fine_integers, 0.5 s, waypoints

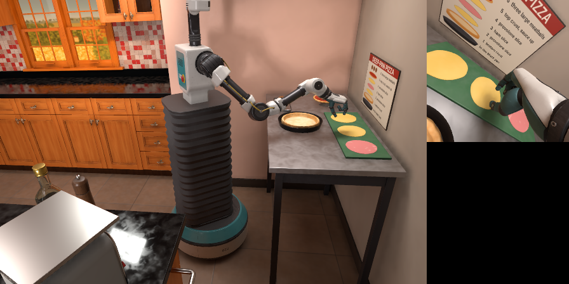R 612 -478 112, 22 -10 -97, 86 -44 24, 17, tips 15 25 125, 16 69 125, 6 44 74, -10 40 66, -21 39 59. Base. Camera -556 -1580 740, 33 83 -46, 92 -39 -5
61203,-47778,11225,24994,15315,2044,1666,1517,2459,12471,1553,6881,12527,573,4369,7381,-980,3969,6556,-2128,3875,5911,0,0,0

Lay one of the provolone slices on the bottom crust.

63058,-49571,3080,27147,16401,-108,1657,1532,2461,12476,1556,6859,12550,560,4373,7376,-985,3958,6551,-2080,3877,5989,2,-5,-1
